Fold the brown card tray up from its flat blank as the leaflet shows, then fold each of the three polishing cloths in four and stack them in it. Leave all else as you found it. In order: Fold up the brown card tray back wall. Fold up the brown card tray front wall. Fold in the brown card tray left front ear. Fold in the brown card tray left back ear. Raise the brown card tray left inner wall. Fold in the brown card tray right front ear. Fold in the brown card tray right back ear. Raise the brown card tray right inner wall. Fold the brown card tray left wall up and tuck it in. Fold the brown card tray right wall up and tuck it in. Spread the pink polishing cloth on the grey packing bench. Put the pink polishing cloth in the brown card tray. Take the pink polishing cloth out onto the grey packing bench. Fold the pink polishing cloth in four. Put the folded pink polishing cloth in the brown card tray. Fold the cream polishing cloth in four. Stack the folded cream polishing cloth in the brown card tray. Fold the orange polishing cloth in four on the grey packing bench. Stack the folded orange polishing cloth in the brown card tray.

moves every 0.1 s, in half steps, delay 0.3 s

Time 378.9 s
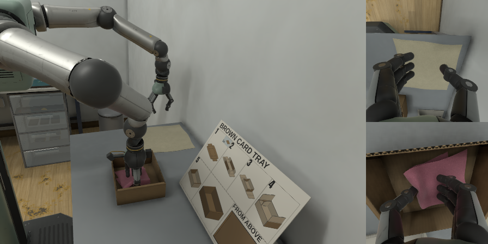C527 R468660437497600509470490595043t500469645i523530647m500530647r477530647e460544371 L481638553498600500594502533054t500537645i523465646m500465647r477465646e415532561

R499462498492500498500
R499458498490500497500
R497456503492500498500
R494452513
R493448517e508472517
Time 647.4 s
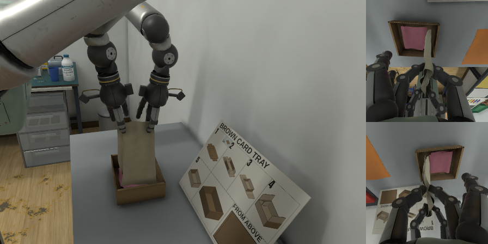C527 R460599425519598505470501595000t500491646i523577645m500507649r477587641e485491371 L481600432482598494530500405000t500510646i523422645m500493648r477423645e441502484

R493510509 L495512509e501504502
R493510509 L493510510e499500504
R492508514 L492508514
R490506520 L491506518
R492504523 L490504522
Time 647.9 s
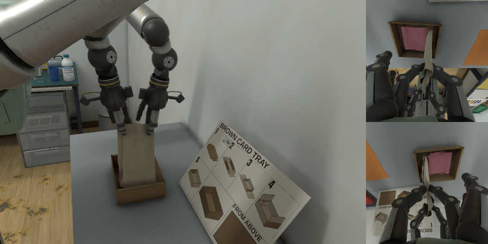C527 R459602428519598505470501595000t500491646i523577645m500507649r477587641e484492375 L480604435482598494530500405000t500510646i523422645m500493648r477423645e441503485

R492504523 L489502524
R489504524502500501500 L489504524
R490504522 L490504522
R490508520 L490508520
R491512518 L493510519
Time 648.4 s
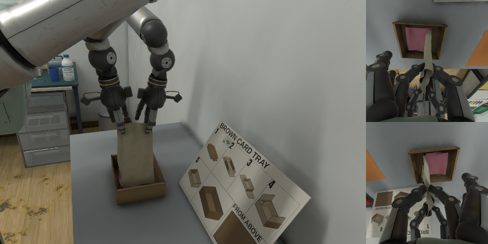C527 R458603434519598505470501595000t500491646i523577645m500507649r477587641e483494381 L478605440482598494530499405000t500510646i523422645m500493648r477423645e439503490

R493512519 L493512519
R493510517 L491512516
R495506509 L493506510
hold
L499498498
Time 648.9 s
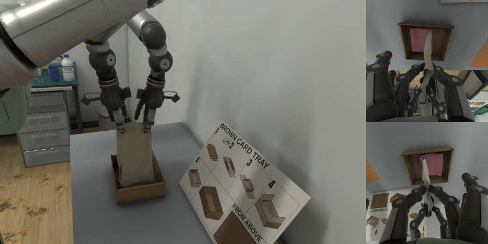C527 R456606439518598506470500595000t500491646i523577645m500507649r477587641e482497386 L476608446482598494530500405000t500510646i523422645m500493648r477423645e438504494

hold
hold
hold
hold
hold
